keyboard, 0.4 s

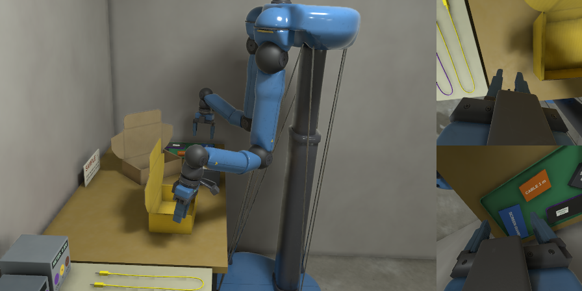R -52 678 2015, -4 100 -1, -95 -3 31, 89. L -99 675 1143, -22 97 0, 33 8 94, 29. Base. Camera 798, 1 34 94, 100 -4 0

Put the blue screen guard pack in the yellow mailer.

R> d4 f23 w38 q8 l2
